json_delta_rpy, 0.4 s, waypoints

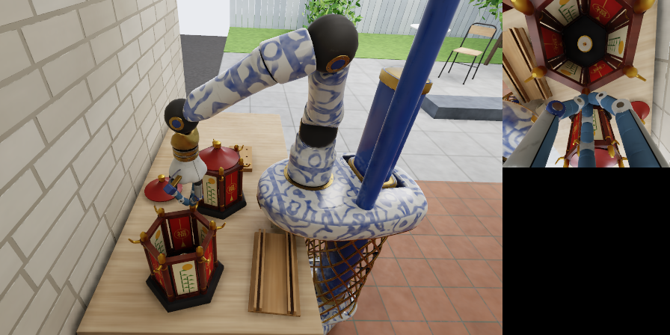R 431 108 230, 0 -2 -100, 57 -82 1, 0, tips 0 -4 147, 9 6 147, -7 6 148. Base. Camera 387 682 765, -16 -79 -60, -99 16 4

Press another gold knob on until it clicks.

{"arm": {"position": {"x": 61.5, "y": 6.5, "z": 13.3}, "rotation": {"roll": 0.1, "pitch": -0.1, "yaw": 0.0}, "thumb": {"thumb_x": 0.0, "thumb_y": 1.9, "thumb_z": -2.0}, "index": {"index_x": -4.3, "index_y": -3.5, "index_z": -2.4}, "middle": {"middle_x": 5.0, "middle_y": -5.7, "middle_z": -3.2}}}
